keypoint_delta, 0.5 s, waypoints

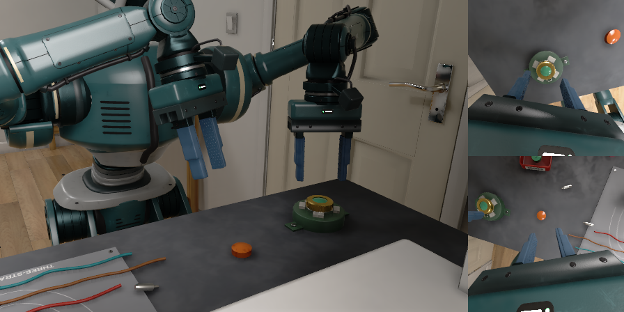R -30 204 557, 28 95 -15, -49 0 -87, 38. L 153 250 659, 3 100 -9, -100 3 -1, 60. Base. Camera 336, 1 32 95, 100 -3 0

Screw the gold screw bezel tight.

R500500500 L479457542520492437523489480 B500500500
